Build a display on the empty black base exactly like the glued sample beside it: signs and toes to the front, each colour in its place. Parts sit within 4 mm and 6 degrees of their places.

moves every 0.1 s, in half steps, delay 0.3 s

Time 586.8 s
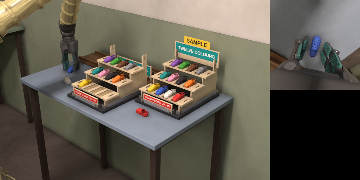C525 R413691733501600500408500538050e436556644

hold
hold
hold
hold
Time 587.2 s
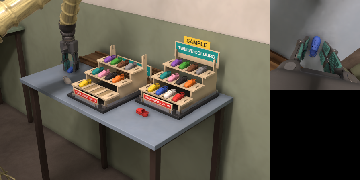C525 R412691733501600500408500538044e436556644

hold
R500498500
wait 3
R500488498
R502472492e507488480
R509452474500504500500
R518440453500508500500
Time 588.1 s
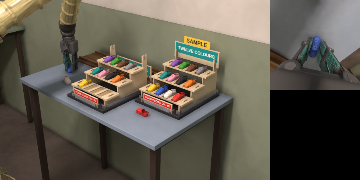C525 R413691733501600500408500538026e436556644

R529438433500512500500
R533444419500514500500
R536450411500516500500
R536454407500516500500e516460401
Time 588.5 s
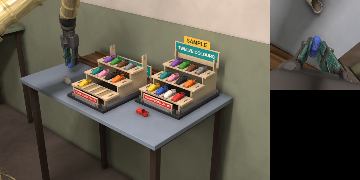C525 R415681727501600501409500541026e437549636

R538458405498516500500
R538460405498516502500
R540462405498516502500
R538466405498516500500
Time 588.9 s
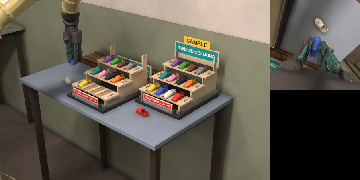C525 R423669706501600502415500552026e440538615

R540468403498516500500
R540470401498516500500e502486390
R540476399498514500500e500492388
R540482399498512500500e498496392
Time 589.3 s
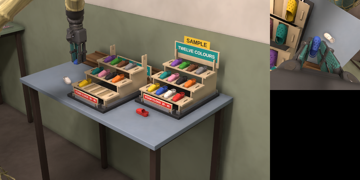C525 R431661686500600501422499562026e442532593

R540494401498508500500e498506396
R540510403e502516402
R533540417e509526430
R527564435e515530463
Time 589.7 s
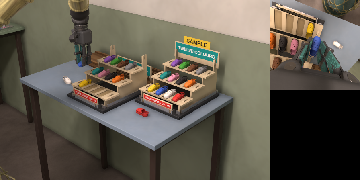C525 R440656665500600502428499569026e442530569

R515570463e518526499
R507560486e517516521
R500538498e513512523
R498516502e506506512
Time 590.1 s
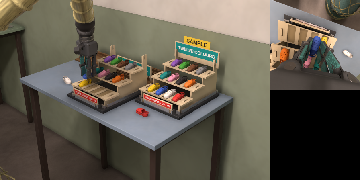C525 R446666648500600501428499570026e443535552

R500504500e502502504
Re500500502
R500500500
hold
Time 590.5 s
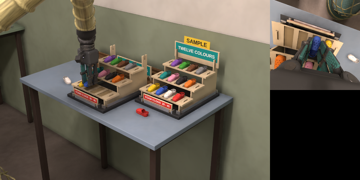C525 R447673648500600501428500570026e446538556

hold
R502504502500498500500
R504510506500496500500
R504514506500496500500
R502514504500496500500
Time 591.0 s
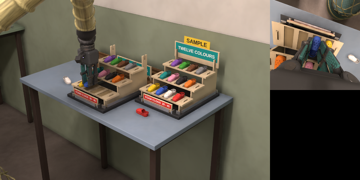C525 R447674647500600501428500570026e446538556

R500512502
R498508500500500500507
R498504500
hold
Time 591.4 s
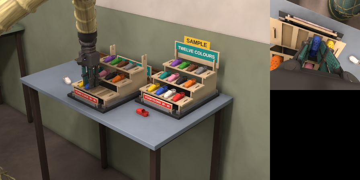C525 R448677648500600501426500568026e448539558

R500500500
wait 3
R498484500
R498468502
R498450504500508500500e483482477
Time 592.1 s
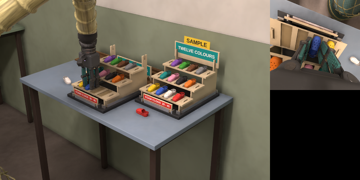C525 R448678648500600501426500568033e448540559

R496442504500520500500e479476477
R492442510500530500500e476468489
R487452516500536500503e476466507
R483462523498538500500e475466523
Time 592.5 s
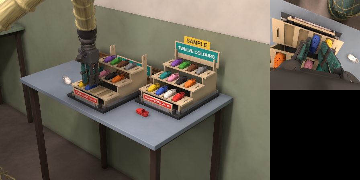C525 R447673648500600501427500568033e446537556

R479468529498540500504e477466533
R475478535500540500500
R473488537500538500503
R470496539500538500500
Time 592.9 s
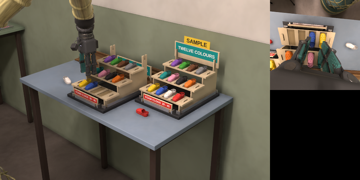C525 R445661652500600501447500585036e440530556

R470502541500540500503
R470506539500540500500
R470508539502538500503
R471512537502538500500
